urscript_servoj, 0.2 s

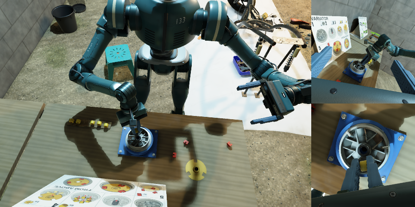R joints 57 28 -55 103 -124 97 26, 493 -86 938, 23 16 -96, 54 -84 -1, 14. L joints 35 51 1 90 -52 80 -42, 485 290 1186, 28 -96 -7, -94 -28 18, 110. Torso joints 404. Base. Camera 858 13 1703, -55 -3 -83, -9 100 2
servoj([0.9966, 0.4806, -0.9672, 1.7941, -2.1559, 1.6918, 0.4619]) # right
rq_move(222) # right
servoj([0.6184, 0.8965, 0.0163, 1.5750, -0.8998, 1.3955, -0.7289]) # left
rq_move(0) # left
set_torso([0.404])
set_base([0.000, 0.000, 0.0000])

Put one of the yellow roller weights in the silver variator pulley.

servoj([0.9925, 0.4681, -0.9785, 1.7774, -2.1754, 1.7009, 0.5008]) # right
rq_move(234) # right
set_base([0.000, 0.000, 0.0001])
